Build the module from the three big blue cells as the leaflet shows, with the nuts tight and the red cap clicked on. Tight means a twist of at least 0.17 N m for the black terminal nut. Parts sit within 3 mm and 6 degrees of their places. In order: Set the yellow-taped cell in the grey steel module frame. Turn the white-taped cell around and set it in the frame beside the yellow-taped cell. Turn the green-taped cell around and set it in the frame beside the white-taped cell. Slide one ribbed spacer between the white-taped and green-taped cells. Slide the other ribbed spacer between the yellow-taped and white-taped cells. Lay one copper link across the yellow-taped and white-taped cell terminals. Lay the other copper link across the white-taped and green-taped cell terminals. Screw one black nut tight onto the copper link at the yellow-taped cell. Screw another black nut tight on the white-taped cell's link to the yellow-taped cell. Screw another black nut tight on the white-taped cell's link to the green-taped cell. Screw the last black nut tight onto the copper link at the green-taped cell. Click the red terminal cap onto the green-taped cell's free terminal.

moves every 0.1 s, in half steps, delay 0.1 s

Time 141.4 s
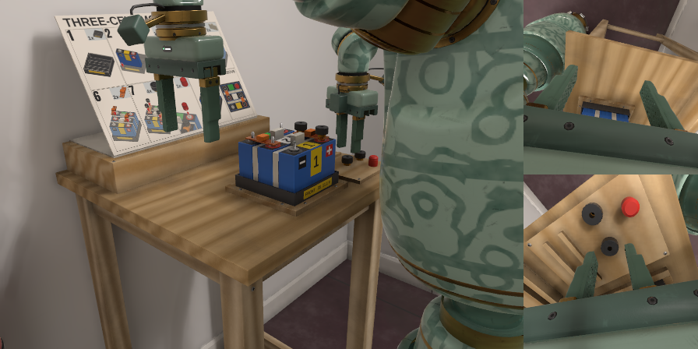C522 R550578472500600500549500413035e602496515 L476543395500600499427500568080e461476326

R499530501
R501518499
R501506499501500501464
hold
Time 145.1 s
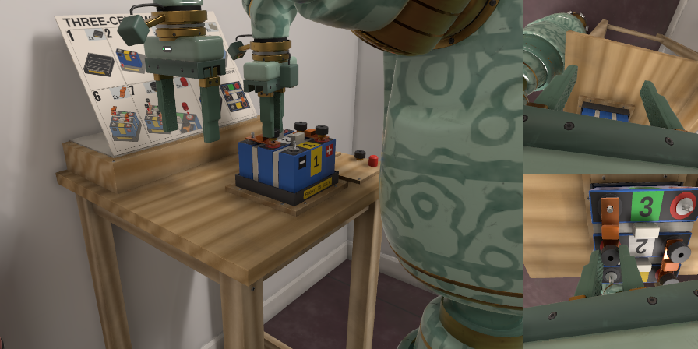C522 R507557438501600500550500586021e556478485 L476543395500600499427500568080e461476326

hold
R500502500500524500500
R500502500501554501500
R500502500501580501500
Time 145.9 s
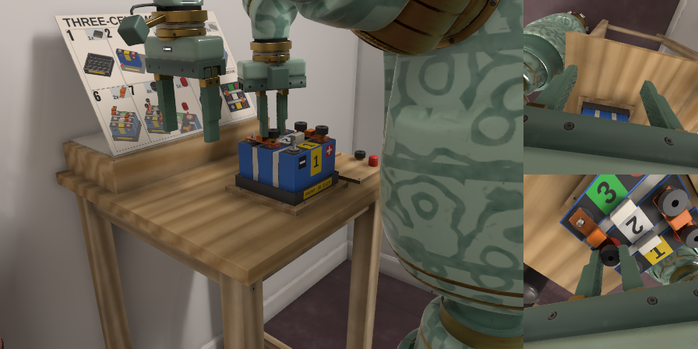C522 R507557438501600500600499509021e556480486 L476543395500600499427500568080e461476326

R500502500501614501500
R500502500501616501500
R500502500500616500500
R500502500500616500500
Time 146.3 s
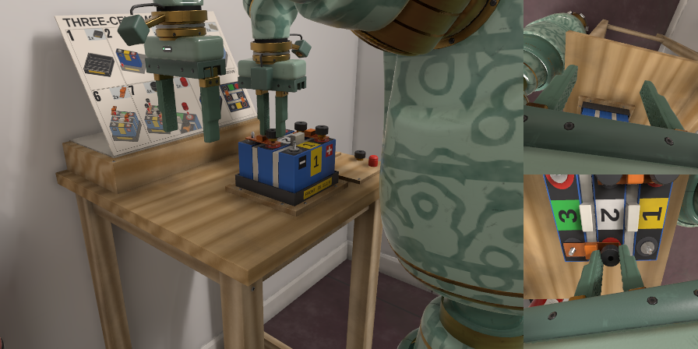C522 R507557438501600500573499432021e556483487 L476543395500600499427500568080e461476326

R500502500501614501500e500524506
R500502500501614501500
R500502500501614501500
R500502500501616501500
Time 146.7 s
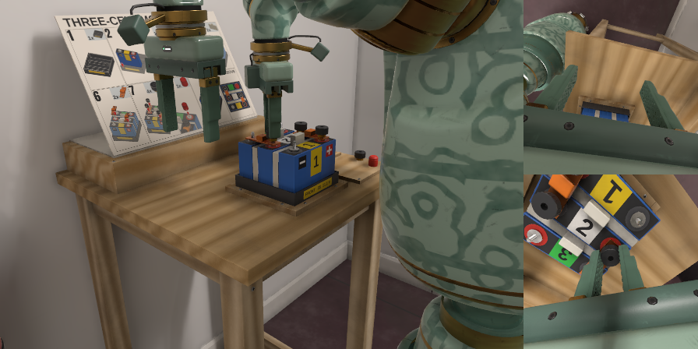C522 R507557438501600500499500400021e556487488 L476543395500600499427500568080e461476326

R500502500501616501500
R500502500501616501500
R500502500500614500500
R500502500500616500500
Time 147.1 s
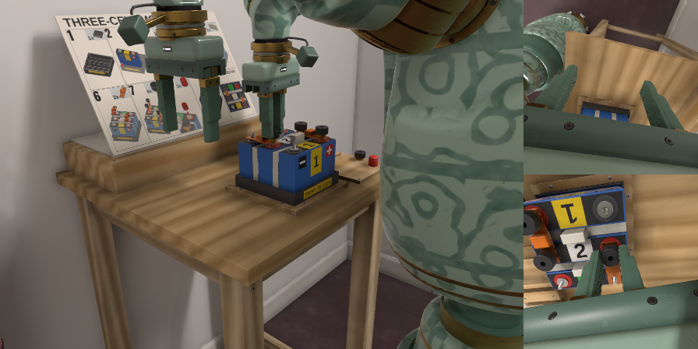C522 R507557438501600500425500434021e556492489 L476543395500600499427500568080e461476326

R500502500500614500500
R499502499500612500500
R499502499501608499500e500532500
R499500499500592500500
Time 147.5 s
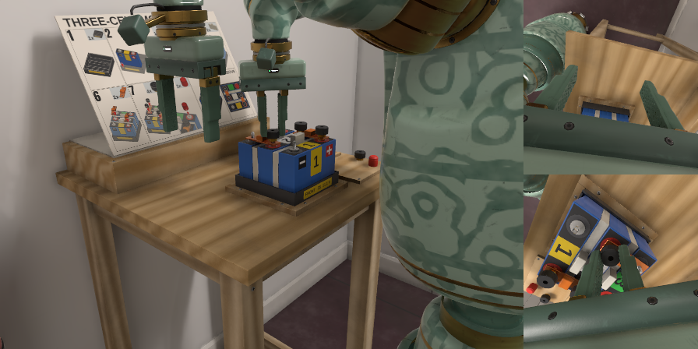C522 R507557438501600500400501509021e557497490 L476543395500600499427500568080e461476326

R499500499500566500510
R499500499500514500509
R501500499500464500500
R503500500500424500500
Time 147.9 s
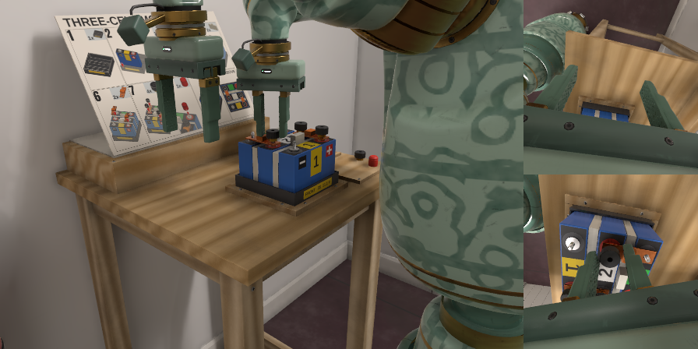C522 R507558438501600500403501523030e556499490 L476543395500600499427501568080e461476326

R503500500500402500500
R500498500500392500500
R500498500499388499500
R500498500499386499500
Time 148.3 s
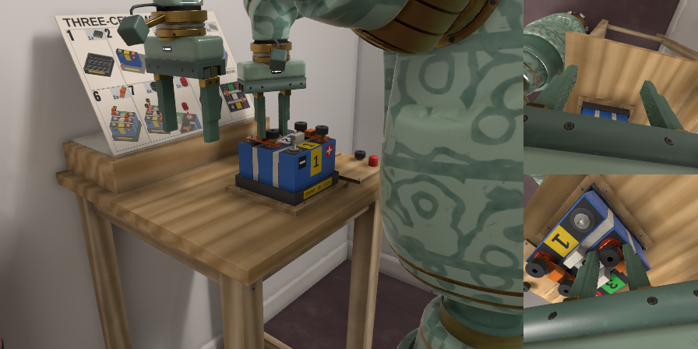C522 R507558438501600500414501449030e556493489 L476543395500600499427500568080e461476326

R503498500500388500500
R503500500500386500500
R501500499499386499500
R500498500499386499500
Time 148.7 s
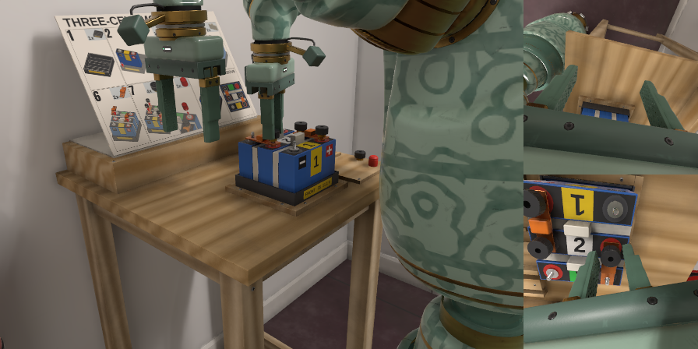C522 R507558438501600500481500402030e556488488 L476543395500600499427501568080e461476326

R500498500500388500500
R500498500499388501500
R501500499499386499500
R500500500499386499500
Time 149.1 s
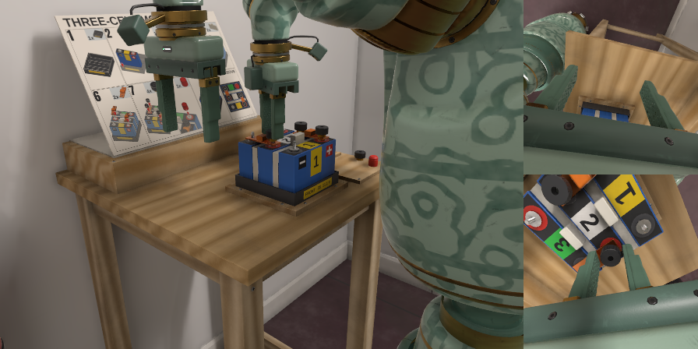C522 R507557438501600500559499419030e556483487 L476543395500600499427501568080e461476326

R500500500500384500500
R503498500500386500500
R503498500499386499500
R500498500499386499500
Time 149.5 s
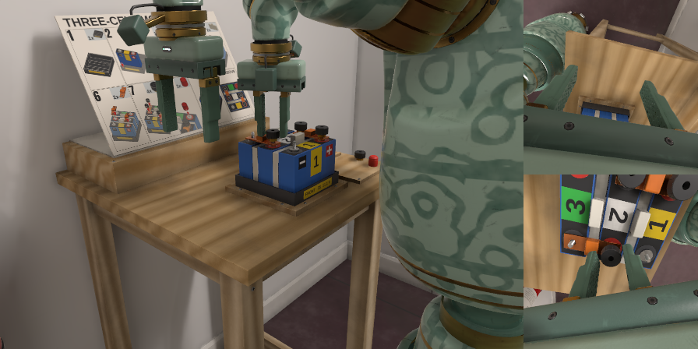C522 R507557438501600500600499490030e556480486 L476543395500600499427500568080e461476326

R500498500499386499500
R501500499499390499500
R501500499499394499500
R500498500500410500500
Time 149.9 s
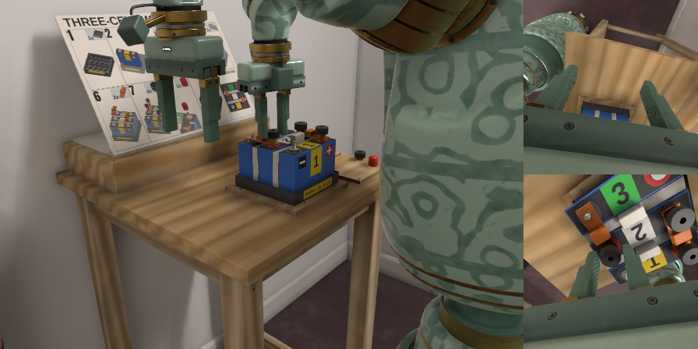C522 R507557438501600500575499566030e556478485 L476543395500600499427501568080e461476326

R500498500500436500469
R501500499500488500500
R500500500500538500500
R500500500500576500500
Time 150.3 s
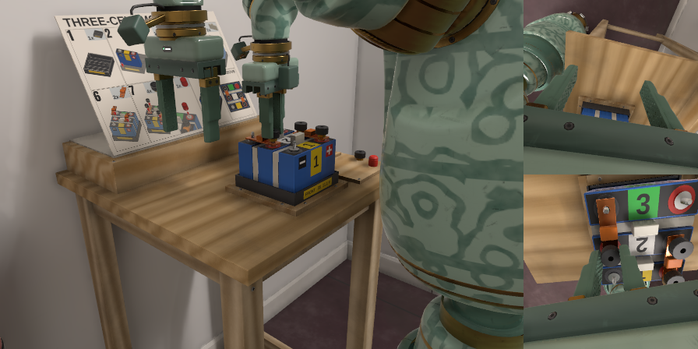C522 R507557438501600500565499576023e556477485 L476543395500600499427500568080e461476326

R500500500500600500500e504514510
R500500500501610501500
R500500500501614501500
R500500500501614501500
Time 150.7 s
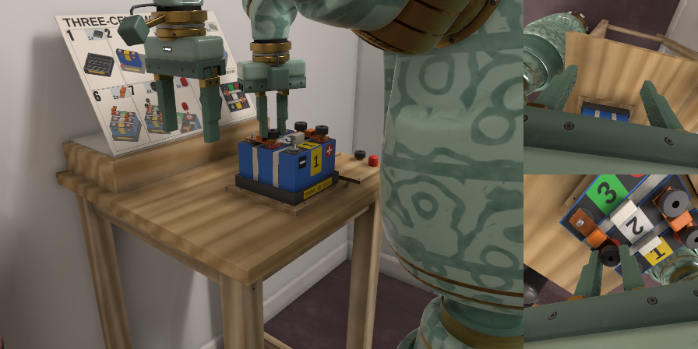C522 R507557438501600500600499509023e556480486 L476543395500600499427501568080e461476326

R500500500501614501500
R500500500501614501500
R500500500501614501500e500520506
R500500500501614501500
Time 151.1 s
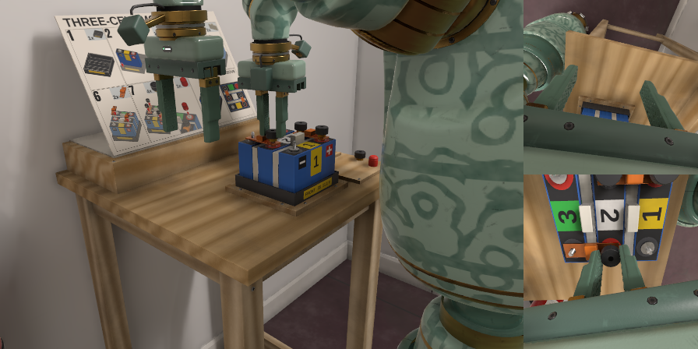C522 R507557438501600500573499432023e556483487 L476543395500600499427500568080e461476326

R500500500501612501500
R500500500501614501500
R499500499501614501500
R500500500501612501500
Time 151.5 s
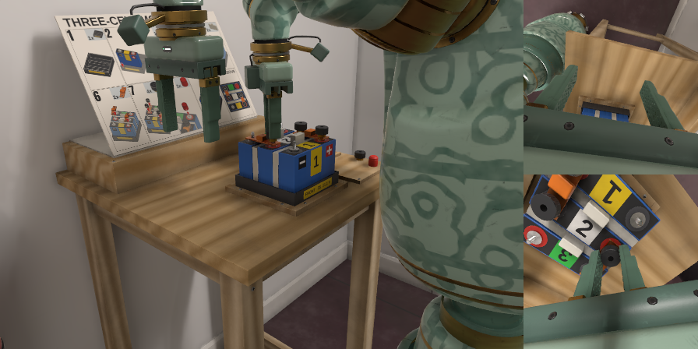C522 R507557438501600499498499400023e556487488 L476543395500600499427500568080e461476326

R500500500501612501500
R500500500503616500500
R500500500503614500500e500528503
R500500500500612500500
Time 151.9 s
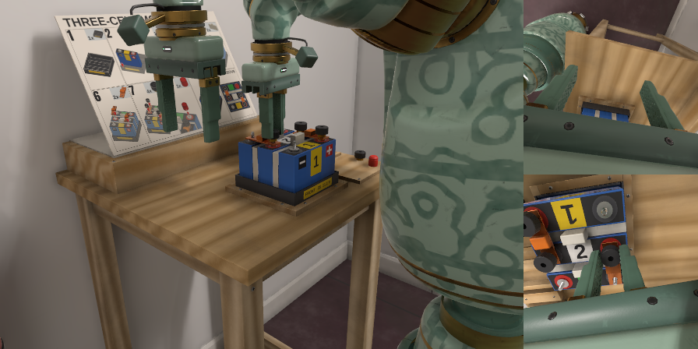C522 R507557438501600500424501435023e556491489 L476543395500600499427500568080e461476326

R500500500500612500500
R500500500500612500500
R500500500501606501500
R500498500501590501500
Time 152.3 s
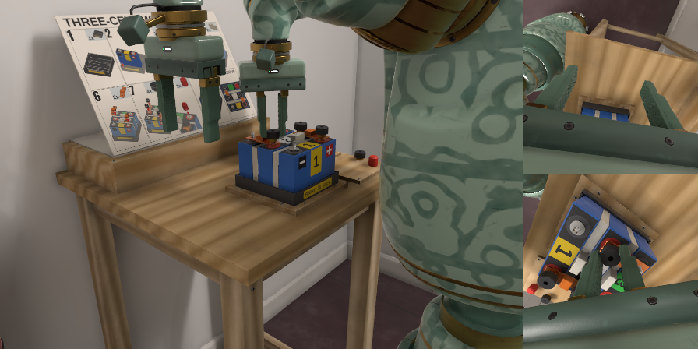C522 R507558438501600500400501509023e557497490 L476543395500600499427500568080e461476326

R500498500500568500500
R500498500500540500500
hold
hold
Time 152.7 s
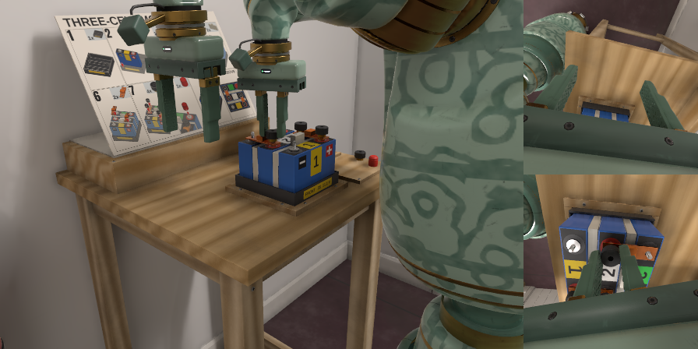C522 R507558438501600500409501541023e557499490 L476543395500600499427500568080e461476326

hold
R500498500500474500510
R500498500500446500507
R501500499500418500500
